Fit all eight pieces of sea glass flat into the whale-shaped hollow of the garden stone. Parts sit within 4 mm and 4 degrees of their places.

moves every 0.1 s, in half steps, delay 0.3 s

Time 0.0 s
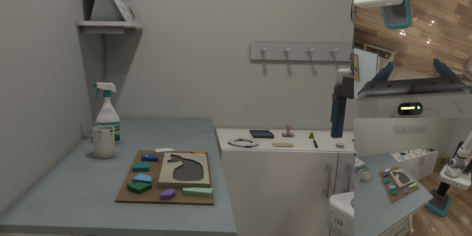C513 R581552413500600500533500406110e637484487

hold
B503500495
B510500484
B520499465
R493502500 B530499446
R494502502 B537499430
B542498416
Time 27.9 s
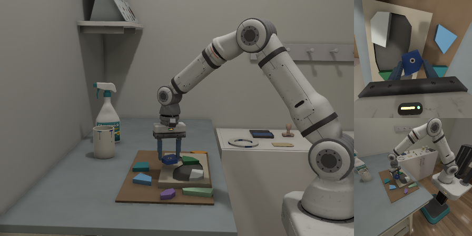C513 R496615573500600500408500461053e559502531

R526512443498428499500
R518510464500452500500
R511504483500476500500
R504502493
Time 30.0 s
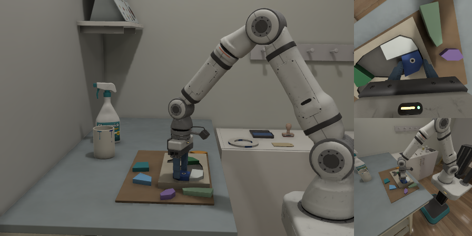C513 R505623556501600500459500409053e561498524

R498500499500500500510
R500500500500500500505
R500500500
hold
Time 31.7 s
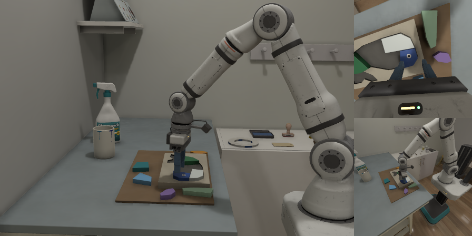C513 R502616551494600501488500401042e567494519

R477504439492406521500
R479510440488410519500
R483520444486420515500
R487524457489436510500
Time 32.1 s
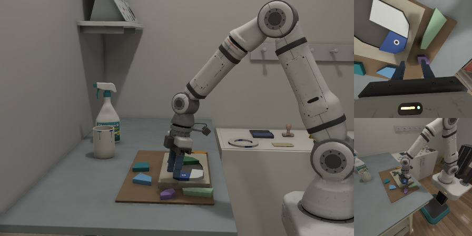C513 R497616538482598489552500415042e567493516

R493518474494460506500
R496508488495480504500
R500504496
hold
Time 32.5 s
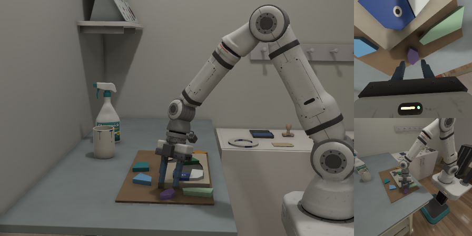C513 R494621529484595473585500448042e562497518

hold
hold
R500506500
R500514500503502499500
R501520498
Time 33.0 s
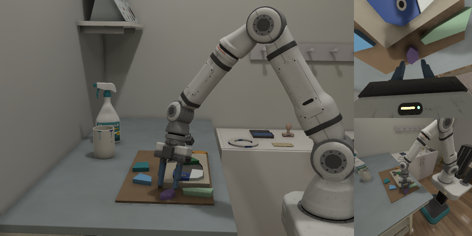C513 R494621528484595472587500450042e561497519

R501522498
R500518500
R499510502
hold
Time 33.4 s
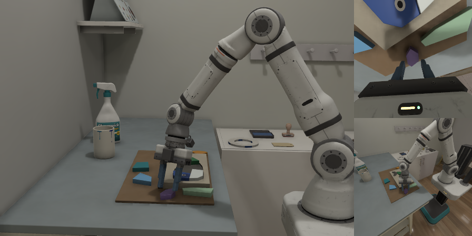C513 R494624528484595473586500449042e559498519

hold
R500500500500500500487
hold
hold
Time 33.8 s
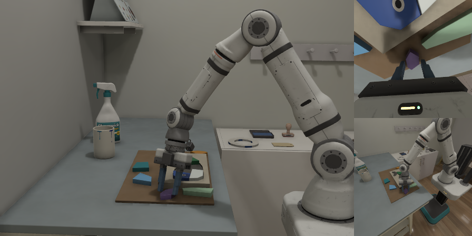C513 R494626528484595473586500450042e558499520

hold
hold
hold
hold
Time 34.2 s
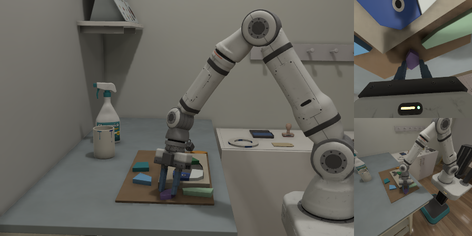C513 R494626528484595473586500450033e558499520

hold
R500486500
R500470500
R501458503500504500500
R502452508500512500500
R499456521500528500500
R499466535498546499500
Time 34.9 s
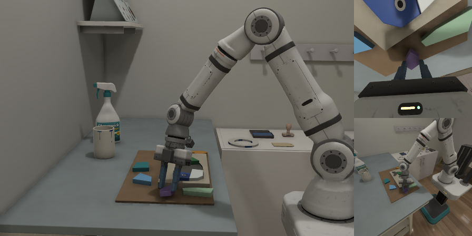C513 R494621528484595473586500449033e561497518

R499482547498560499500
R498494553500568500500
R498498556502572501500
R500500557502574501500
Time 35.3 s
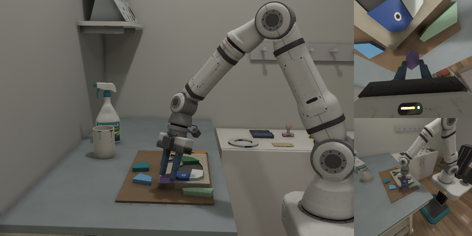C513 R494614535477595479566499425033e568494518

R503500556500574500500
R502500558500572500500
R502500558500572500500
R503498556500574500500
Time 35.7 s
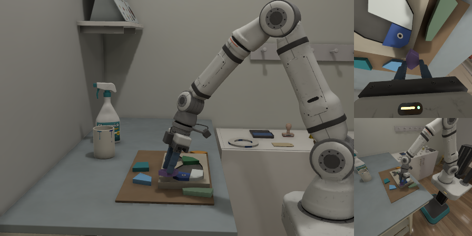C513 R494614547469595494517500401033e570493518

R503498556500574500500
R504500557500574500500
R504500557500574500500
R506500555500574500500
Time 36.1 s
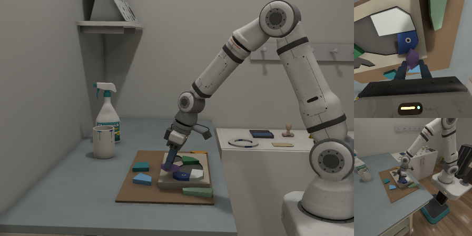C513 R494614559470595511464500407033e570493519

R508498555500574500500
R508498555500576500500
R508500555501576498500
R508500552501574498500
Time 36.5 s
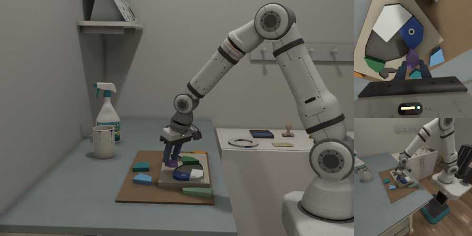C513 R495614571480595525421500439033e566495522

R508500552500574500500
R509498550502574501500
R509498550502572501500
R510500549500572500500
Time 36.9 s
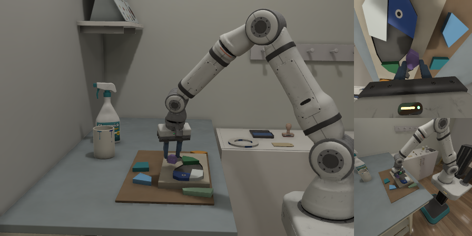C513 R497614583497595531401500490033e561499526

R508502547500574500500
R506504546500572500500
R507508542500564500500
R507512535500554500500
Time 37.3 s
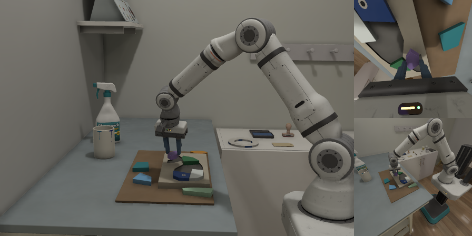C513 R499614594514595529410500543033e555506533

R504510524502536501500
R501504510502518501500
R501500503
hold
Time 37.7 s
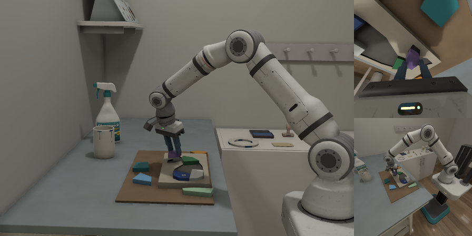C513 R500616601524595521434500575033e550513540

hold
hold
hold
R498502499
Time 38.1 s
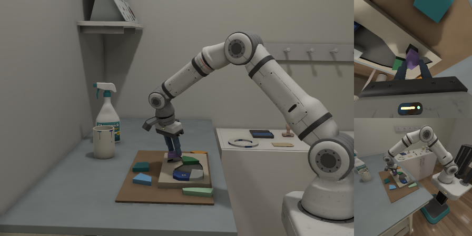C513 R500616602524595521435500576033e550513541

R498506499497500501500
R498510499
R500510500
R500510500
R503510499
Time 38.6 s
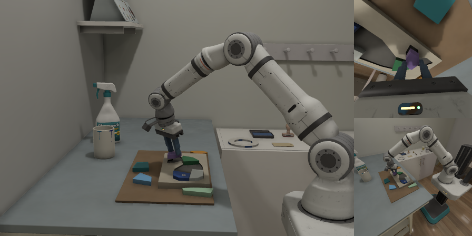C513 R500618601524595520435501576033e550514541

R503512499
R502510501
R500510500
R500508500
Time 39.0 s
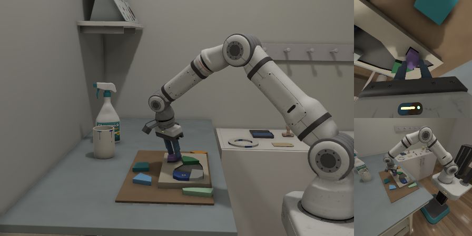C513 R500620601524595520435501576033e549515542

R500506500
hold
hold
R500500500500500500510
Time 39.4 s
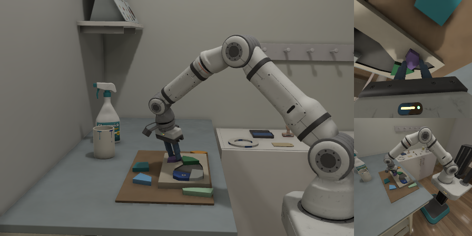C513 R500622601524595520435501576033e548516542

R500500500500500500505
hold
hold
hold
R501494498
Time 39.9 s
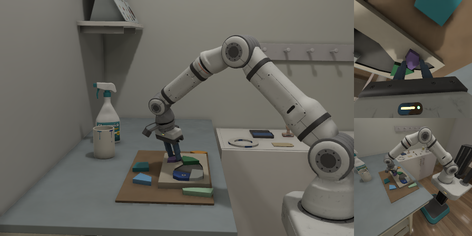C513 R500622601524595520435501576038e548516542

R501486498
R498476499
R496474500499504502534
R481476493497514505500
R462482486493526512500
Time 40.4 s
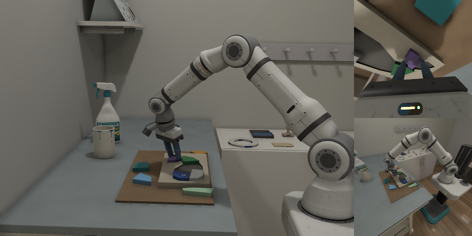C513 R500620601524595520435501576038e549515542

R433496475487542520500
R411510468486556527500
R408522471488558530500
R417528474492550528500
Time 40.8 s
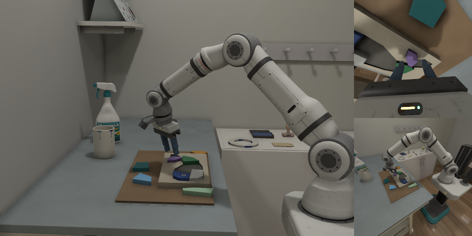C513 R494616599520597513447500585057e547517542

R447522483496534518500
R472514492498518511500
R489506498
R498502499501502503500
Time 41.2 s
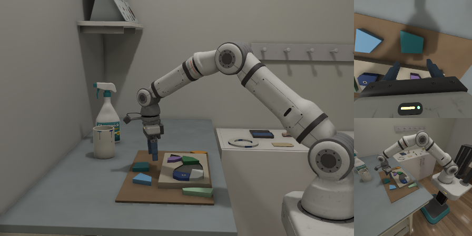C513 R476621593504600501483500599072e542523544

hold
hold
R500508500
R498518499
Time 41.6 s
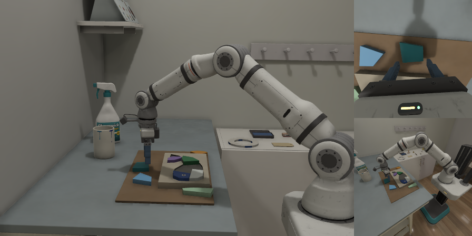C513 R474622593500600500489500599072e542523544

R498526499
R500526500
R502518501
R502510501
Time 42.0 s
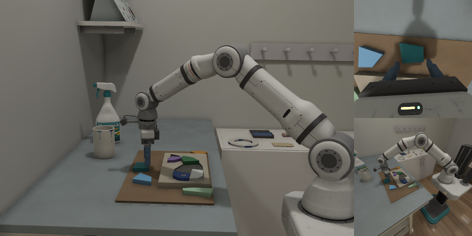C513 R473625593500600500489500599072e541524544

R500504500
hold
R500500500500500500487
hold
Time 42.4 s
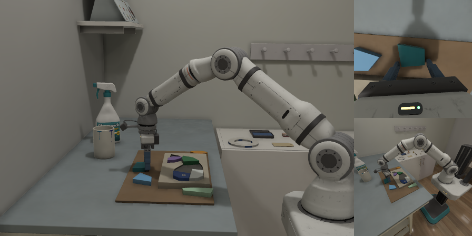C513 R473628593500600500489500599072e541525545

hold
hold
hold
hold
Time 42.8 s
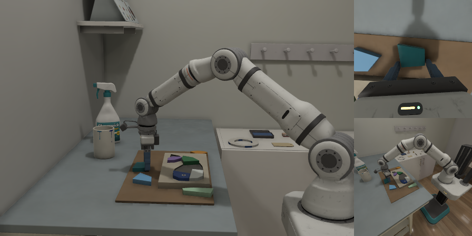C513 R473628593500600500489500599064e540526545

R500486500
R501470498500498500500
R507454497500494500500
R514448492500486500500
R534454483500464500500
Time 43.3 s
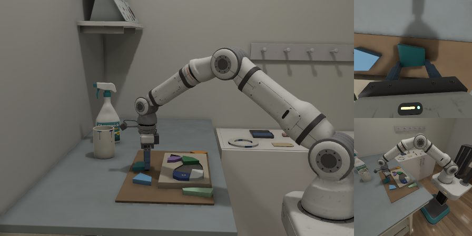C513 R473626593500600500488500599063e541524544

R554464475500442500500
R571478466500424500500
R581492461500414500500
R585500459498410499500
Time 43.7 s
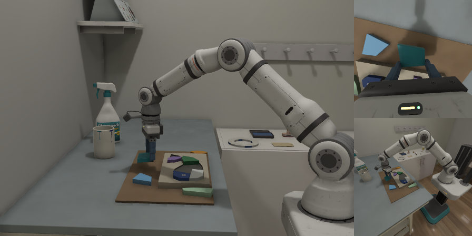C513 R480616589500600501463499593063e548515540

R584504460498410499500
R574508464500418500500
R562510468500430500500
R542508479498454499500
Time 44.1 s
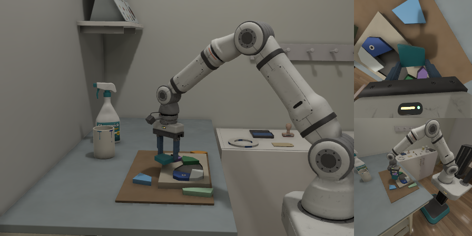C513 R498616581500600500414499551063e559504534

R522506490498476499500
hold
R501500498
R500498500500500500500
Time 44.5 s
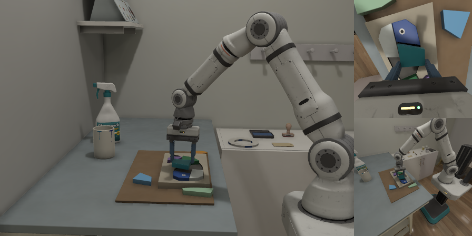C513 R507618576499600500401499517063e564499532

hold
R500500500
R498504499501500498500
R499506497
R498508499
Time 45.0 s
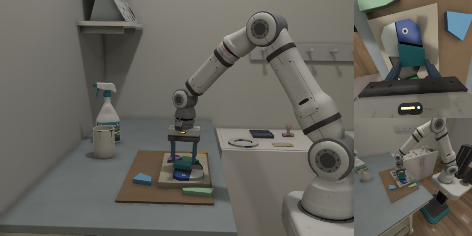C513 R508618576500600500401500516063e564499532

R500510500
R502512501
R503510499
R503510499
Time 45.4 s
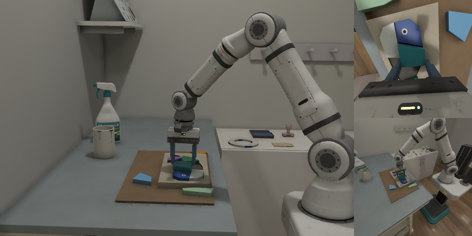C513 R507620575500600500401500516063e563500532

R501510498
R501510498
R499508497
R499506497
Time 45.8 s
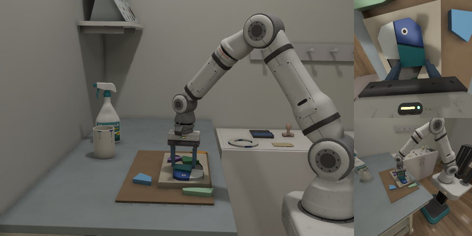C513 R508622575500600500401500516063e562501533

hold
hold
hold
R502500501500500500510
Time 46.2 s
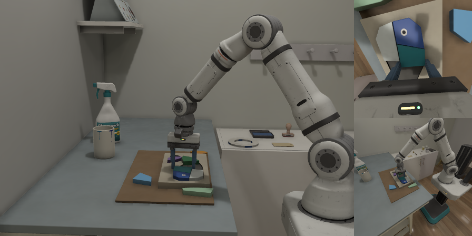C513 R507624575500600500401500516063e562501533

R502500501500500500505
hold
hold
R500496500
R500488500
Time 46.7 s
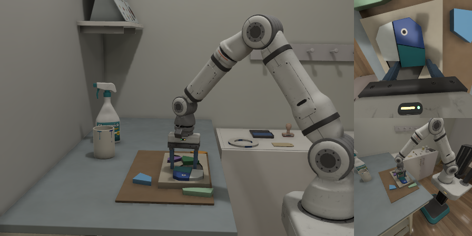C513 R508624575500600500401500516068e562501533

R501478498500498500500
R501470498
R501470491500490500475
R504474482500478500500
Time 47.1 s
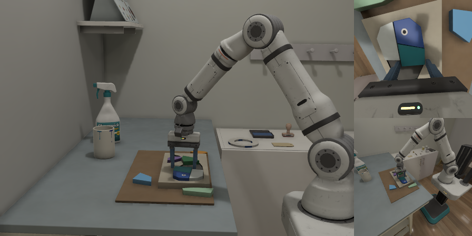C513 R508621575500600500401500515068e563501532

R511484464500458500500
R515492446500438500500
R518498433500424500500
R518500429500418500500
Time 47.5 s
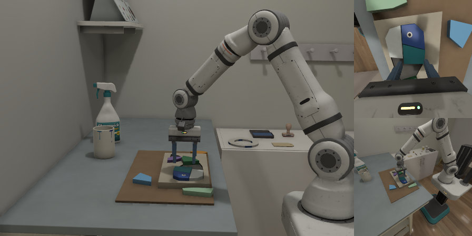C513 R509616571500600500400500498048e566497528

R518500429500416500500
R518500429498416499500
R518502429498416499500
R518506429500416500500
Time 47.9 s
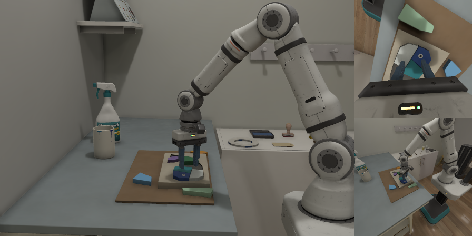C513 R513616556500600501418500442043e570493520

R519514432500420500500
R515524441500430500500
R512526458498448499500
R507518474498468499500
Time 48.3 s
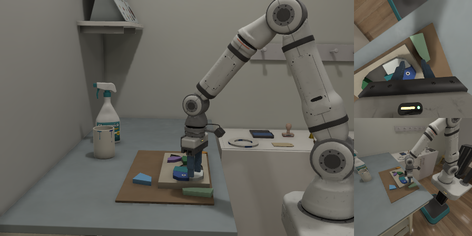C513 R517618541500600501467500406043e574490514

R503508488500486500500
R502502497500496500500
hold
hold
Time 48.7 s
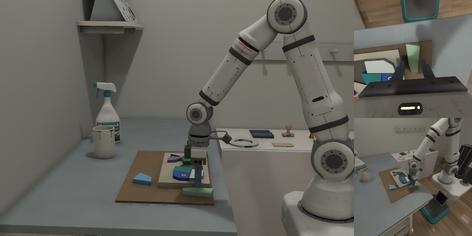C513 R518622534500600500494500400043e573490512

R500500500
R498504499
R498512499
R498520499
R500526500
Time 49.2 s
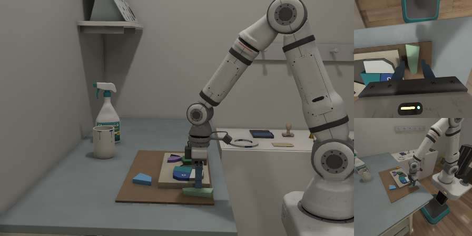C513 R518622534500600500494500400043e572491512

R500524500
R500516500
R500506500
hold
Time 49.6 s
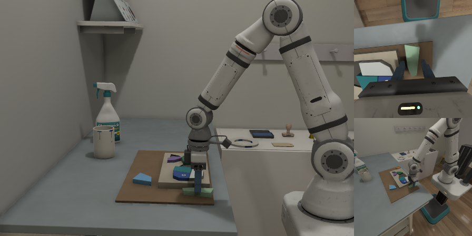C513 R518626534500600500494500400043e568492514

R500500500500500500487
hold
hold
hold
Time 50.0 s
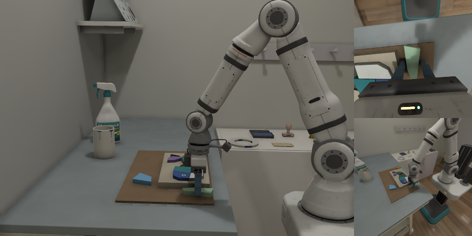C513 R518628534500600500494500400043e568493514

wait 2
R500486500
R502472501
R501458506500506500500
R502452515500514500500
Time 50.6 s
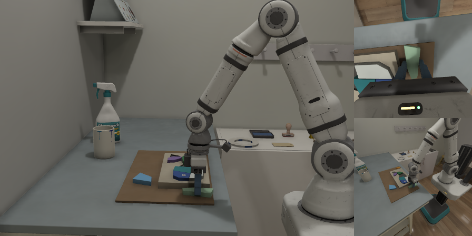C513 R518628534501600500494500400033e568492514

R503454537500532500500
R505464557500554500500
R505480576500572500500
R504494588500580500500
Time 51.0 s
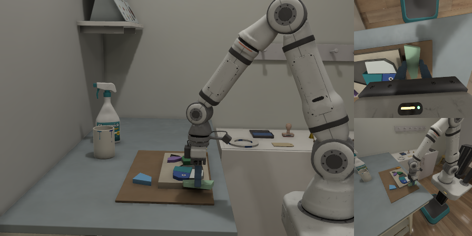C513 R518619537500600500486500401033e575490512

R507500591500584500500
R508500592500586500500
R508502592500586500500
R507504591500584500500
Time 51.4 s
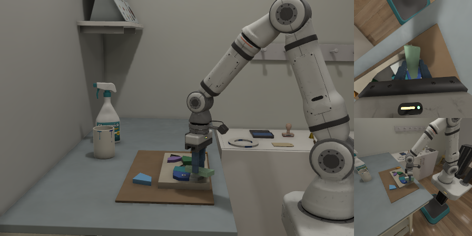C513 R519615553500600500437500422033e575491519

R506508581501576498500
R505510567501564498500
R503508544502542501500
R502504523502520501500
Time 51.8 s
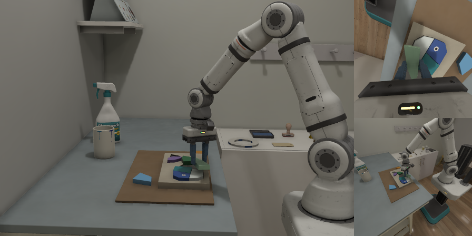C513 R521616573500600499403500475033e573495529

R500502507500508500500
hold
hold
hold
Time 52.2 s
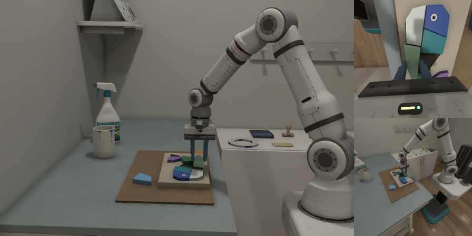C513 R522618581500600499400500501033e571497533

hold
hold
R500500500
R501504498503498499500
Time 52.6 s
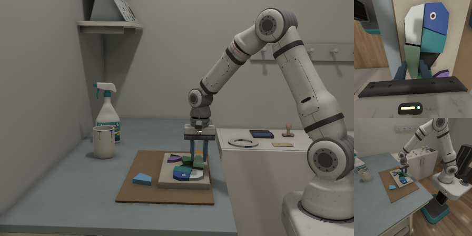C513 R522618581500600499400500502033e571497533

R501508498
R500510500
R499510502
R498510499
R497510498
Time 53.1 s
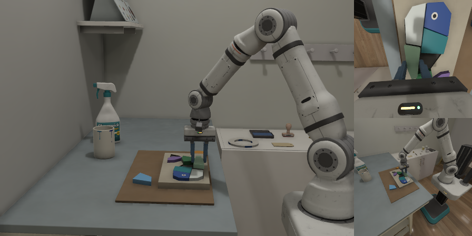C513 R522619581500600500400500501033e571497533

R498510499
R499512502
R500510500
R500506500
